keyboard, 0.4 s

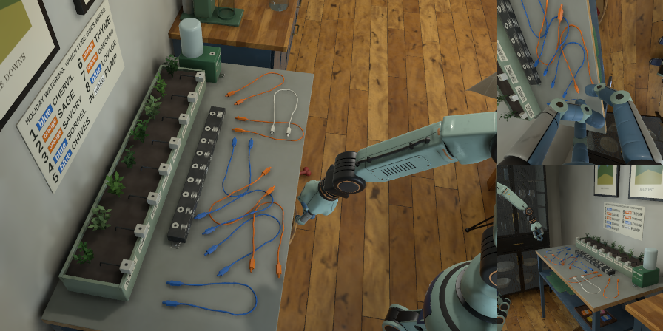R 148 1048 700, -33 92 19, 53 35 -77, 24, tips 0 26 109, 15 9 147, -15 9 147. Base. Camera 2072, 0 77 64, 100 -1 0

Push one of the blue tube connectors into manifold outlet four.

> a90 f30 s50 i5 q13 j2 x1
